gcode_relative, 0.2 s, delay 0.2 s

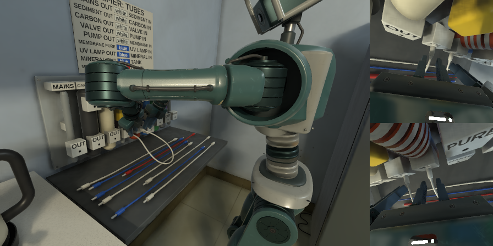R 579 13 136, 43 17 -88, -3 -98 -20, 24. L 583 106 135, 42 -40 -81, 2 -89 45, 24. Base. Camera -8 631 427, 49 -82 -30, -85 -52 4

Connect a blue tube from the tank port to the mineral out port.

T1 G91 G1 X-42.4 Y0.4 Z1.6 A-0.5 B0.6 C-3.5 S24.4
T2 G91 G1 X-45.4 Y1.8 Z1.7 A0.9 B1.0 C3.7 S23.7
